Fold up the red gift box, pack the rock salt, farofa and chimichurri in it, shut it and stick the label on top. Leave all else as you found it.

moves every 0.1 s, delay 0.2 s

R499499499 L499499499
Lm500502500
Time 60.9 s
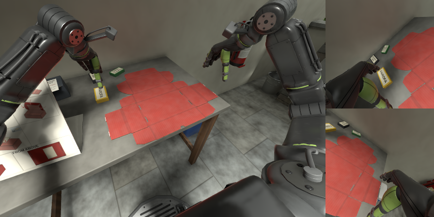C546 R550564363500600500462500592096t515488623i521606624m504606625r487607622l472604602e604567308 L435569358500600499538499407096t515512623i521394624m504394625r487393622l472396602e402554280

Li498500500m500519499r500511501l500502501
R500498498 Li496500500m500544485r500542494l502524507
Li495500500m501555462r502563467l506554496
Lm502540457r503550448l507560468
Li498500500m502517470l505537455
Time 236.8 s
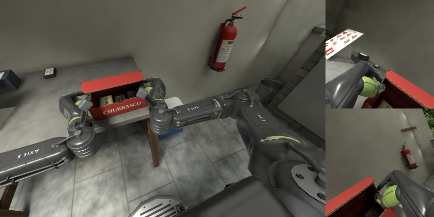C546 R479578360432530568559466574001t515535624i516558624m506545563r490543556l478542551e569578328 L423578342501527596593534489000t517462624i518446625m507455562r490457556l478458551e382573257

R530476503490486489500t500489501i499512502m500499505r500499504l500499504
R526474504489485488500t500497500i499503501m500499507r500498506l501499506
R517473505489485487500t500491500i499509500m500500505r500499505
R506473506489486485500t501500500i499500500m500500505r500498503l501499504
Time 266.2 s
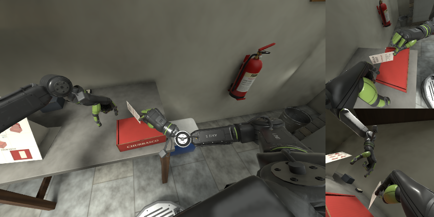C546 R472619344428550549459413528000t507547622i518542623m506544574r490541566l478539559e589594310 L437609339507597479444486418049t515497625i515410625m507456574r490460566l479461560e384559263

R509523489501500501500
R509526489501500501500
R506518493t508507498i502492496m500500497r500500497l501500498
R502508496t507507498i501493497
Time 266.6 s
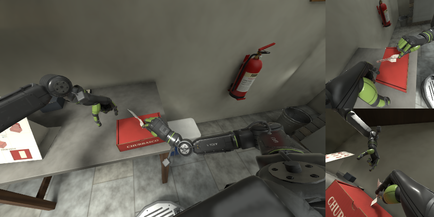C546 R476628341427548549460412527000t508545623i517546624m506544574r490541566l478539559e590597307 L437609339507597479444486418049t515497625i515410625m507456574r490460566l479461560e384559263

Ri500495498m500500497r500500497l501500497
R500498499t506509497i500495498m500500497r500500497
Rt507510497i501493497m500500497l500500498
Rt508510497m500500497r500500497l500500498
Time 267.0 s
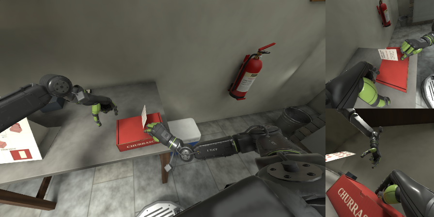C546 R477633339427547550461412526000t509545623i518546624m506544571r490541563l479540557e589599306 L437609339507597479444486418049t515497625i515410625m507456574r490460566l479461560e384559263

Rt508511496i501492496m500500497r500500497l500500498
Rt509512496i502491496m500500497l500501498
Rt508509498i501494498m500500497r500500498l500500498
R502493498t507505498i501497499m500500499l500500499
R505484495499500499500t505499500i499503501m500499503r500500502l500500502
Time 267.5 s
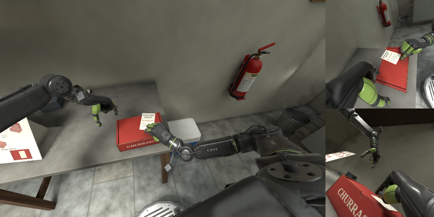C546 R477632339427547550461412526000t509547622i519545623m506544566r491540558l479540553e590599306 L437609339507597479444486418049t515497625i515410625m507456574r490460566l479461560e384559263

R508483494498498496500t505486501i499517503m500500508r500500506l500499504
R511489495497497492500t505486502m500500509l500499506
R512495495496496489500t505485502i499516502
R512497495495495488500t501493501i498507500r499500502
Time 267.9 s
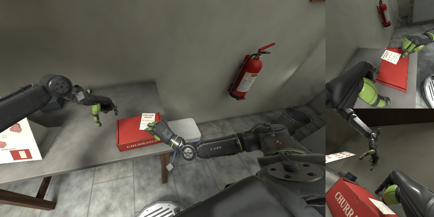C546 R480628337428551548457414527000t511540623i518553625m506543571r491540562l478539556e595593305 L437609339507597479444486418049t515497625i515410625m507456574r490460566l479461560e384559263

R512498495495495488500t501492500i498508499r499500502l501500501
R513499495495496488500t501497500i499503500r500500502
R513499495495496488500t501493500i499507500
R512498495495495488500t500499500i499502500r500500501
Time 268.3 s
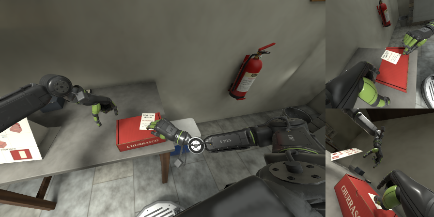C546 R485627335435564540443424530010t513529624i516565626m506543575r490540565l479539559e600586305 L437609339507597479444486418049t515497625i515410625m507456574r490460566l479461560e384559263

R511498495495495488500t500493500i499507500
R511499495495495488500t500499500i499502500
R512499495495495488500t501493500i500507500
R512499495494496488500t501499500i500501500
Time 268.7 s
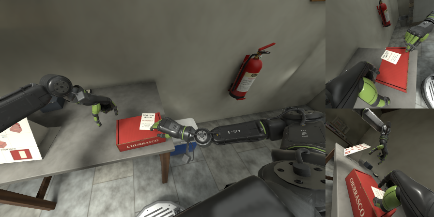C546 R490628333445578530428438531018t514524624i515570626m506543575r490540566l479539559e604577305 L437609339507597479444486418049t515497625i515410625m507456574r490460566l479461560e384559263

R511499495494496488500t501493500i500506500
R511499495495495488500t500499500i500501499
R512499495495495488500t500492500i500506499 L499500499501501500500
R511499495495495487500t500499500i500501499 L499501501t500502499i500501500
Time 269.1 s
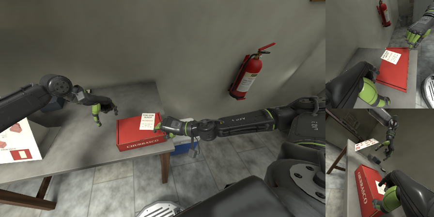C546 R496628331459589520416454530025t515519624i515575626m506543575r490540566l479539559e605566308 L437609339507597479444486418049t515497625i515410625m507456574r490460566l479461560e384559263

R511499496495496487500t500492500i500507500 L495512514503507502500t500499500i500503500
R511500496495496487500t500499500i500501500e485465512 L489528533507516504500t501489500i501513500m500500498r500499498l500499498
R511501497495496488500t500492500i500507500e488474508 L486538542509520504500t500496500i500504500m499500500r500499500l500500499
R511501497495496489500e491481505 L487539541510519504500t500487500i500511500m500500498r500500498l500500498
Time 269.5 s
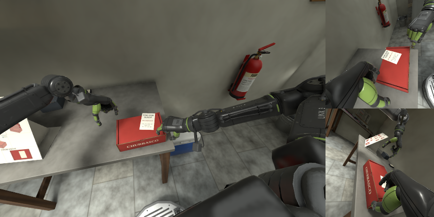C546 R502629329474596511408472526033t515514624i515580625m506543575r490540566l479539559e602551312 L436611342505598481441487420049t515498624i515411625m507456574r490460566l479461560e385560265

R509505496496497491500i500506500e494493504 L489537531509515504500t500504500i500493500m500500502r500500501l500500501
R505513497497497493500e495505506 L494534516506509502500i500493500
R502521498t500499500i500501500 L497531504503505501500
R500524501 L499528497
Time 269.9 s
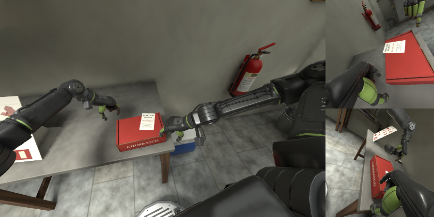C546 R507630327489599503403489523043t515507624i515587625m506543575r490540566l479539559e599544314 L430628359496600493422492438035t515488625i515420626m506456573r490460565l479461558e399570276

R500520504e495517505 L499521493
R500510508e497509503 L499510490501498500500
R501502513e496500503 L497501486501497499500
R503499517500501499500e493492505 L495499482501496499500
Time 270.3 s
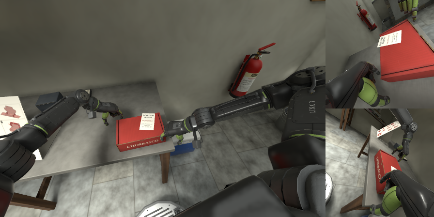C546 R508640328493600501403493521045t515506624i515588625m506543575r490540566l479539559e597551316 L429641359495600495419493441046t515495625i515412626m506456575r490459566l479461560e403577277

R505499520e491488506 L493500480502495498500
R505499524e487485508 L494500479502494498500i500501500
R504499527501501500500e489489507 L494501479501494498500
R501499532501502500500i498502500e497508503 L496500476502493497500
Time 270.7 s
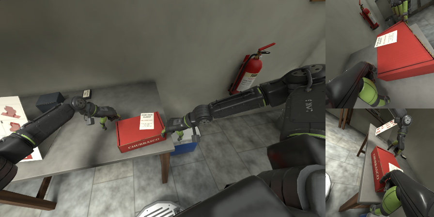C546 R510641337493600501403493522045t515506624i516587625m506543575r490540566l479539559e593547319 L427641352497600498424496435046t515495625i515411625m506456575r490459566l479461560e391578267

R499500535500502500500e503524500 L499501472502492497500i501501500e477497473
R497499536e500526502 L502501470502492498500
R494498537500501500500e491519506 L505500471502492498500
R490499537500502500500i499503500 L509501471503491497500
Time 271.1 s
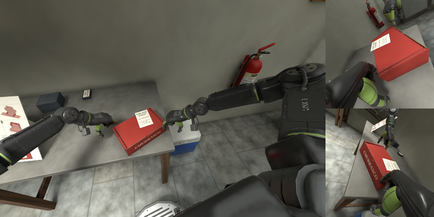C546 R510641351493600501403493523045t515506624i515587626m506543575r490540566l479539559e593554320 L426642342500600500432500427046t515495625i514412625m506456575r490459566l479461560e382577255

R486500535 L512501472503491497500
R482500533501502500500 L516501473503492498500
R479500532i500503499 L519500476503492498500
R477499529501501499500 L522500478502492497500i501499500
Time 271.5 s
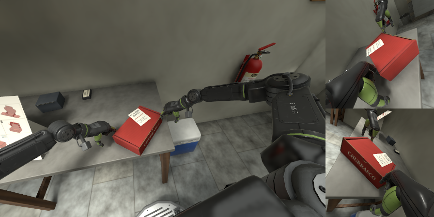C546 R505640367493600501403493525045t515506624i514587626m506543575r490540566l479539559e585560325 L430642330503600505442506419046t515495625i515413625m506456575r490459566l479461560e376576245

R475499526500501499500i501504499 L523500481502492498500
R475499522500502500500e466506512 L522500485503492498500i501498500
R476500517 L521500489503493499500
R481499512 L518500492502495499500
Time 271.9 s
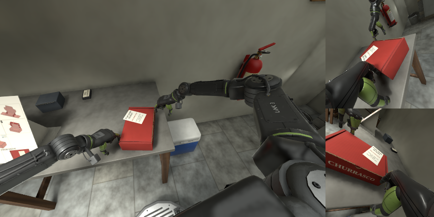C546 R495640380493600501404493527045t515506624i515588625m506543575r490540566l479539559e572564330 L440643321505599509453511412045t515495625i515413625m506456575r490459566l479461560e376583240

R487498508 L512499494501496499500i500498500
R495485505 L499487493
R502469502500501499500t500499500i500503500 L486473492501499500500t500499500i500501500
R503457489496504496500i500500501e506464502 L480467495503499500500t500497500i500506500m500500499
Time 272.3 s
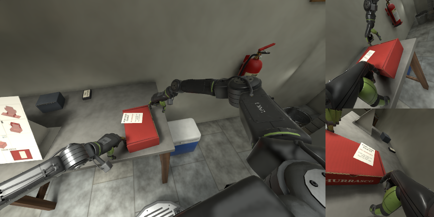C546 R489641385493600501404493528045t515506624i515589625m506543575r490540566l479539559e565566331 L446643319506599512460514410046t515495625i516412626m506456575r490459566l479461560e378587239

R498454472489507491500t500497500i500500501e499452501 L483470500506499499500t500487500i500515500m500500497r500500497l500500498
R494457460484510487500 L489482507510497498500t500497500i500503500m500500499r500501500l501500500
R493465454481511484500 L495493514514496497500i500502500m500500501
R496478467486508488500 L498499517516496497500t500500499i500497500r500500502l500500501
